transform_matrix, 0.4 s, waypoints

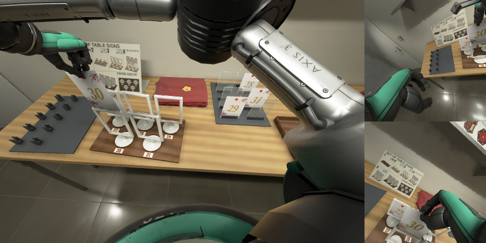R 508 156 362, 23 -1 -97, 85 -48 20, 0, tips 15 42 123, 23 50 126, 7 51 124, -10 43 56, -22 42 51. L 243 472 452, -2 0 -100, -98 -21 2, 22, tips 15 -28 124, 24 -65 125, 6 -65 125, -10 -40 66, -21 -39 60. Base. Head -17 48. Camera 89 -23 560, 62 -19 -76, -29 -96 1
right matrix: 0.467 0.854 0.228 0.508 0.878 -0.478 -0.010 0.156 0.101 0.205 -0.974 0.362; gripper: 0.000; thumb: 0.015 0.042 0.123; index: 0.023 0.050 0.126; middle: 0.007 0.051 0.124; ring: -0.010 0.043 0.056; little: -0.022 0.042 0.051
left matrix: 0.206 -0.978 -0.018 0.243 -0.979 -0.206 0.000 0.472 -0.004 0.017 -1.000 0.452; gripper: 0.022; thumb: 0.015 -0.028 0.124; index: 0.024 -0.065 0.125; middle: 0.006 -0.065 0.125; ring: -0.010 -0.040 0.066; little: -0.021 -0.039 0.060
base: 0.000 0.000 0.000
head: -0.292 0.838

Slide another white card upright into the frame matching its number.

right matrix: 0.467 0.854 0.229 0.509 0.878 -0.478 -0.010 0.159 0.101 0.206 -0.973 0.352; thumb: 0.021 0.082 0.097; index: 0.016 0.025 0.111; middle: 0.005 0.031 0.111; ring: -0.011 0.042 0.056; little: -0.021 0.041 0.052
left index: 0.024 -0.066 0.126; ring: -0.010 -0.041 0.065
